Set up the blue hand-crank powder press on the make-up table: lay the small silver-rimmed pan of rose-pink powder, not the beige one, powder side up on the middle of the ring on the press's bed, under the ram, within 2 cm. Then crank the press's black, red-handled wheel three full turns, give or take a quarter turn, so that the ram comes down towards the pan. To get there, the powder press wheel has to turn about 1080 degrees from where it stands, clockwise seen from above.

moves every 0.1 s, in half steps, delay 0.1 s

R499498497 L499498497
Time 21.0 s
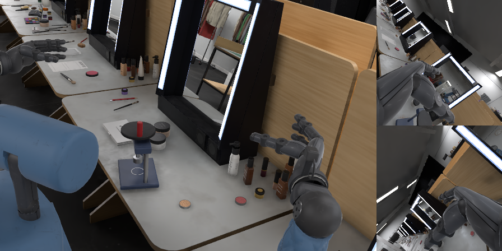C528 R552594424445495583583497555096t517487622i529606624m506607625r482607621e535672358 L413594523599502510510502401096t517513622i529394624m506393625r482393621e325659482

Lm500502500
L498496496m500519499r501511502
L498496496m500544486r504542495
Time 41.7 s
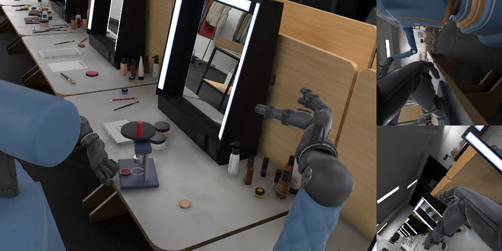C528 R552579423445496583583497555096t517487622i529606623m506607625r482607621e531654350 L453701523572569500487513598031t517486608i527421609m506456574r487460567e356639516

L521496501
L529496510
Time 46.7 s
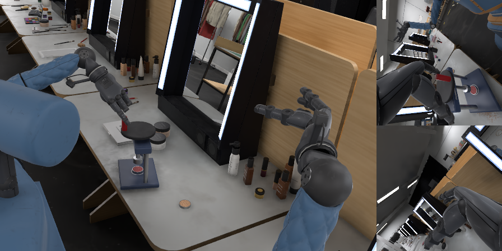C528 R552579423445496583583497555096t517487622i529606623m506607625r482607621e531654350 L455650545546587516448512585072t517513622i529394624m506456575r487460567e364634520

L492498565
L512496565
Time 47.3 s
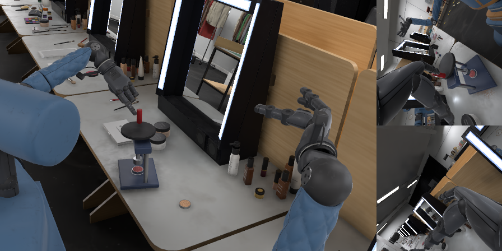C528 R552579424445496583583497555096t517487622i529606623m506607625r482607621e531654350 L461651564546587515449513585072t517513622i529394623m506456575r487460567e381632524

L566496479
L557496459
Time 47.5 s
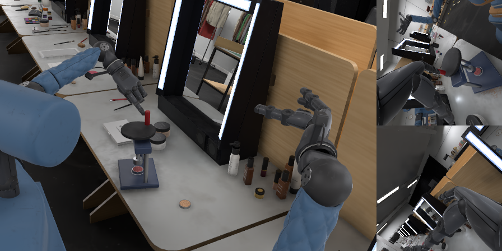C528 R552579424445496583583497555096t517487622i529606623m506607625r482607621e531654350 L469651563546587515449512585071t517513622i529395624m506456575r487460567e388631524

L537496441
L520496431i500498499
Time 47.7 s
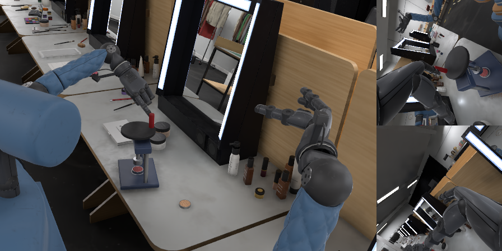C528 R552579424445496583583497555096t517487622i529606623m506607625r482607621e531654350 L474651558546587516449512585070t517513622i529397625m506456575r487460567e390631525

L498496429i500497499
L477496433
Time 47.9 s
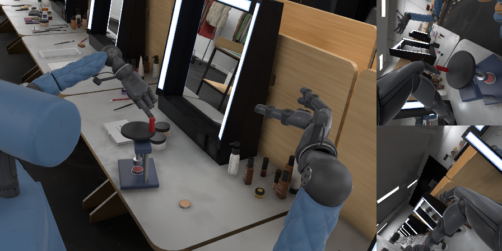C528 R552579424445496583583497555096t517487622i529606623m506607625r482607621e531654350 L476651551546587516448511585070t517513622i529398625m506456575r487460567e386632524

L457496444i500495498
L442496456i500495498
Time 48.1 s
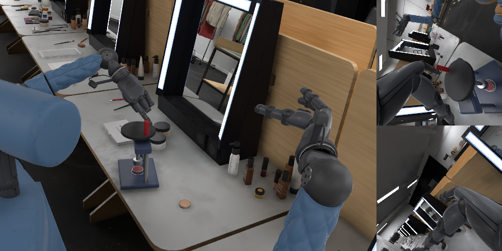C528 R552579424445496583583497555096t517487622i529606623m506607625r482607621e531654350 L472651544546587517448511585070t517513622i529397625m506456575r487460567e380633524

L434496477
L432498497i501492497
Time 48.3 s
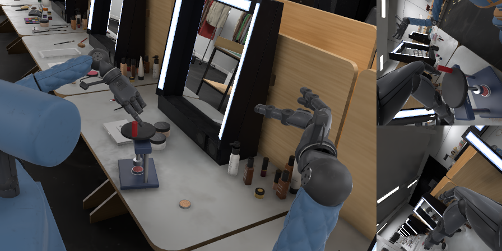C528 R552579424445496583583497555096t517487622i529606623m506607625r482607621e531654350 L466650541546587516448512585069t517513622i529398625m506456575r487460567e372634522

L435498524
L447496543
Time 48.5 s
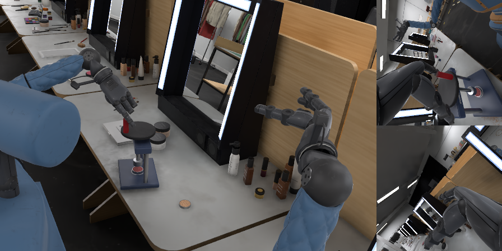C528 R552579423445496583583497555096t517487622i529606623m506607625r482607621e531654350 L459650542546587516448512585071t517513622i529395624m506456575r487460567e367634520

L465498558
L484498565
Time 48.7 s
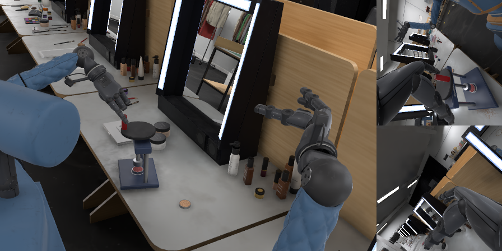C528 R552579423445496583583497555096t517487622i529606623m506607625r482607621e531654350 L453650547547587516448512585072t517513622i529393623m506456575r487460567e364634520

L508498565e558486520
L530496560e576488517
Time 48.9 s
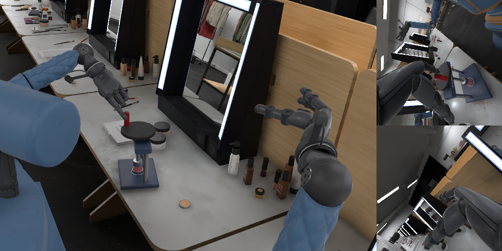C528 R552579424445496583583497555096t517487622i529606623m506607625r482607621e531654350 L453651555547587515449512585072t517513622i529393623m506456575r487460567e368634521

L548494545i500499499e585488518
L561500527e583490512
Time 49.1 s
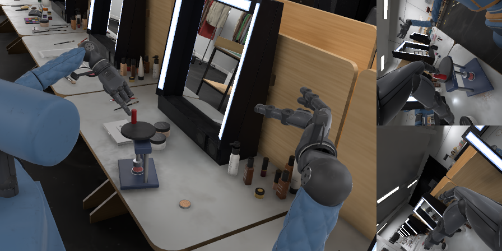C528 R552579424445496583583497555096t517487622i529606623m506607625r482607621e531654350 L457650561547587515449513585072t517513622i529393623m506456575r487460567e375633523

L567496505i500499499
L568496484
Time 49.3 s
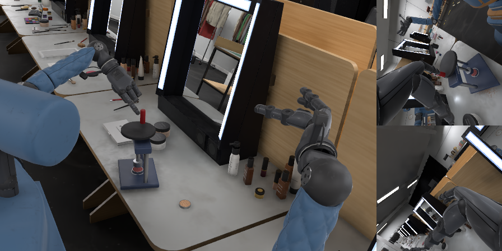C528 R552579424445496583583497555096t517487622i529606623m506607625r482607621e531654350 L464651564546587515449512585071t517513622i529395624m506456575r487460567e384631524

L558496465i500498499
L546496446
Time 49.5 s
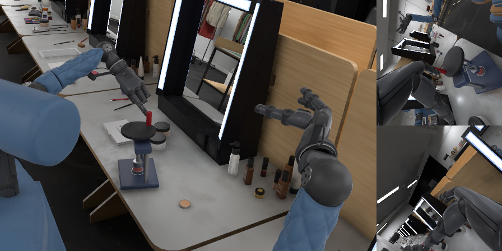C528 R552579424445496583583497555096t517487622i529606623m506607625r482607621e531654350 L471651562546587516449512585070t517513622i529397625m506456575r487460567e389631524

L524496433i500495498
L503496428
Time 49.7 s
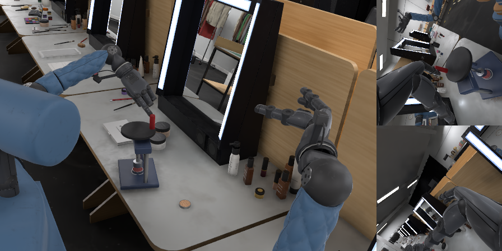C528 R552579424445496583583497555096t517487622i529606623m506607625r482607621e531654350 L476651556546587516448512585069t517513622i529399625m506456575r487460567e389632525

L481496430i501493497
L462496438i501493497
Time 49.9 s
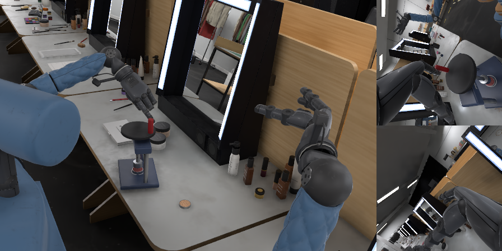C528 R552579423445496583583497555096t517487622i529606623m506607625r482607621e531654350 L475651548546587516448511585070t517513622i529398625m506456575r487460567e384633524

L445496456i501493497
L436496471
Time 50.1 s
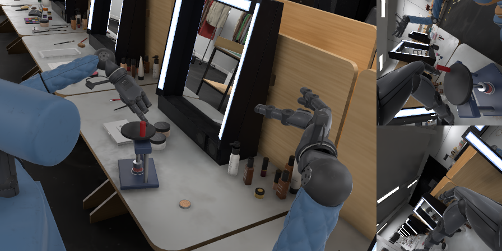C528 R552579424445496583583497555096t517487622i529606623m506607625r482607621e531654350 L470651543546587517448511585070t517513622i529398625m506456575r487460567e377634523

L432496492i501491496
L432496516
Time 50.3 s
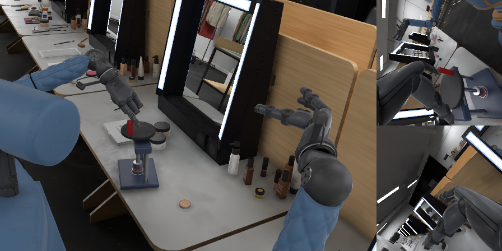C528 R552579424445496583583497555096t517487622i529606623m506607625r482607621e531654350 L463651540546587516448512585071t517513622i529395624m506456575r487460567e370634521

L444498539i500497499
L458500554
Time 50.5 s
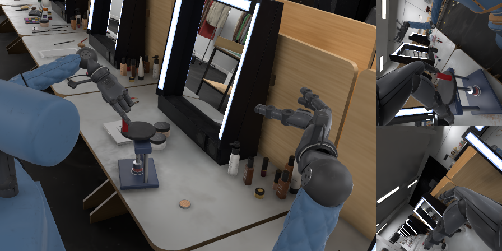C528 R552579423445496583583497555096t517487622i529606623m506607625r482607621e531654350 L456650543546587516448512585072t517513622i529393623m506456575r487460567e365634520

L481498563
L502496567i500501500
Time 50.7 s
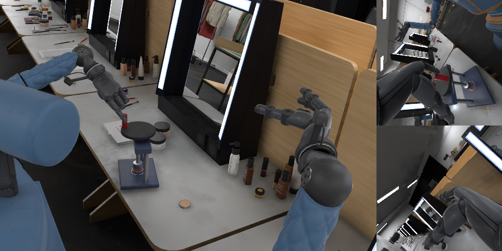C528 R552579424445496583583497555096t517487622i529606623m506607625r482607621e531654350 L452651550546587516448512585073t517513622i529391622m506456575r487460567e365634520

L524496561e571486521
L542498551i500503501
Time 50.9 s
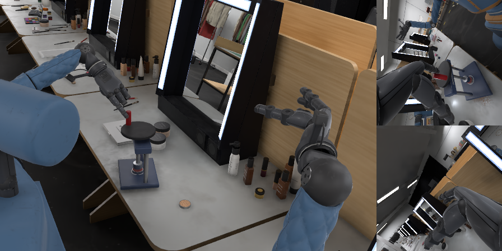C528 R552579424445496583583497555096t517487622i529606623m506607625r482607621e531654350 L454651558547587515449513585073t517513622i529391622m506456575r487460567e370634522

L558494532i500503501
L567496512
